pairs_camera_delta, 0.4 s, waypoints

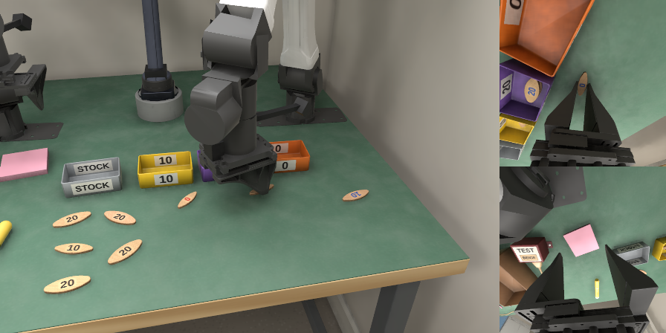R -397 -105 735, 0 83 56, 99 -8 12, 75. L 20 31 712, 0 83 55, 51 48 -72, 17. Camera 432, 1 -83 -55

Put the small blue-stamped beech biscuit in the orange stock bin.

L: position x=+2 y=-4 z=+3 rotation rx=+1.0 ry=+0.5 rz=+0.0 grip=-14
